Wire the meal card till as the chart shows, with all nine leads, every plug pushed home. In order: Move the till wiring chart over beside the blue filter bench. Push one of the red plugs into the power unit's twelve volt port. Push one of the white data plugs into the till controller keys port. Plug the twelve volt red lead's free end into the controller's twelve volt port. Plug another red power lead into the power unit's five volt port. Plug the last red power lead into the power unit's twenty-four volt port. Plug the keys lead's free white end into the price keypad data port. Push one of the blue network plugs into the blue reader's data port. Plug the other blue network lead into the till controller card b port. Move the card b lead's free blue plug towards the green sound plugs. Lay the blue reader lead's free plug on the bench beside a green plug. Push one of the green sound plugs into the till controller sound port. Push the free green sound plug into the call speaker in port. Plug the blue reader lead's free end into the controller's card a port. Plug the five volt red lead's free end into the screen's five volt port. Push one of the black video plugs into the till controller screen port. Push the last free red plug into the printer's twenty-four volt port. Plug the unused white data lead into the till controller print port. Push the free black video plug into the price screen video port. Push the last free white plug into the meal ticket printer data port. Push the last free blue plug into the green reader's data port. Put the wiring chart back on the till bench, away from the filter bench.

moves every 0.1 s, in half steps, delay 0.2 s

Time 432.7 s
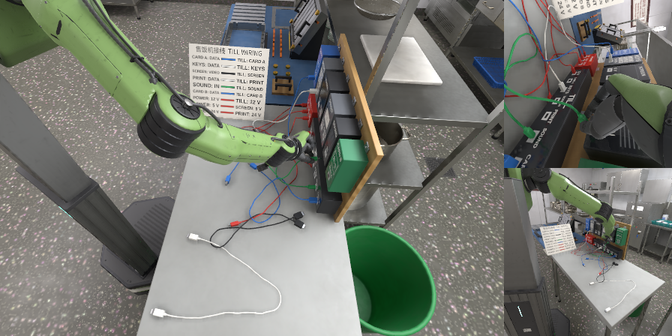C551 R555652385569573498506498600001t515536624i516559625m507546562r490543556e473571333

R503482503494500501500
R502492502
hold
hold
R502498498510500508500
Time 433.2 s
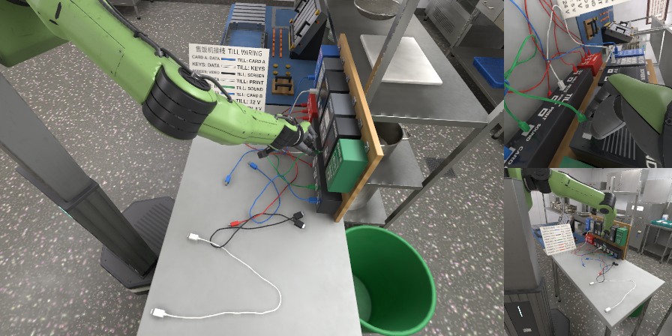C551 R555647386568573491506507600001t515536624i516559625m507546562r490543556e478561333

R503496497520500514500
R505496495524500515500
R503498493528498514500
R503500493529498512500
R503500493529500510500
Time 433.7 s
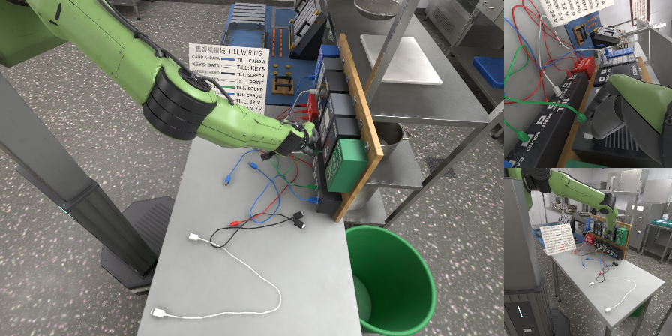C551 R556646386561579502506493600001t515536624i516559625m507546562r490543556e478562333

R501500494528502508500
R501500496526502506500t502509497i501492498
R500500498515502505500
hold
hold
